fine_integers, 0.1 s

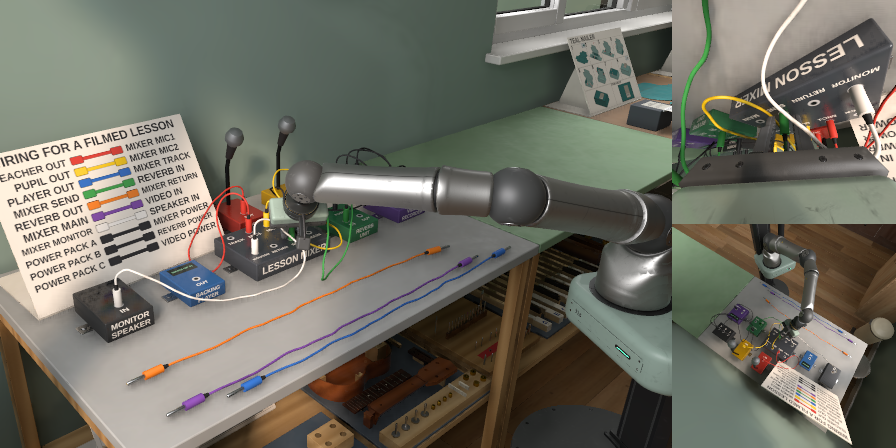R 688 -282 62, -4 -64 -76, 100 -7 0, 23. Base. Camera 994 938 687, -28 -86 -43, -95 30 3
68795,-28248,6213,18843,17563,-6874,2348,0,0,0

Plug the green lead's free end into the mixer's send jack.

68794,-27424,7213,18845,17560,-6872,2355,4,-4,-4
